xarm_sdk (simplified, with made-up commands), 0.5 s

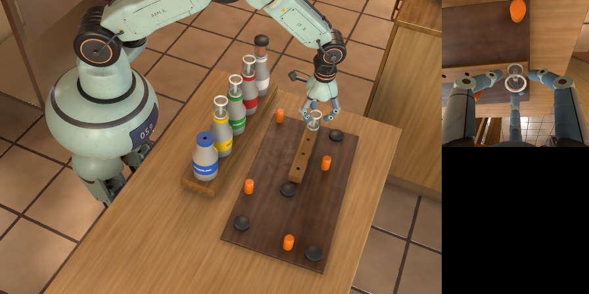R 540 259 96, 0 1 -100, 50 87 1, 50, tips 0 -33 146, 28 16 146, -29 16 146. Base. Camera 725 -801 1145, -28 59 -76, 90 44 1
arm.set_servo_cartesian([539.8, 259.2, 95.8, 179.6, -0.2, 150.3])
arm.set_gripper_position(298)
arm.move_thumb(0.0, -33.2, 146.4)
arm.move_index(28.4, 16.5, 146.0)
arm.move_middle(-28.5, 16.0, 146.3)
base.move(0.0, 0.0, 0.0)

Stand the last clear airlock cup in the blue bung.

arm.set_servo_cartesian([539.5, 259.4, 76.2, 179.7, 0.0, 150.3])
arm.set_gripper_position(288)
arm.move_thumb(0.0, -30.7, 146.4)
arm.move_index(26.2, 15.3, 145.9)
arm.move_middle(-25.9, 15.0, 146.3)
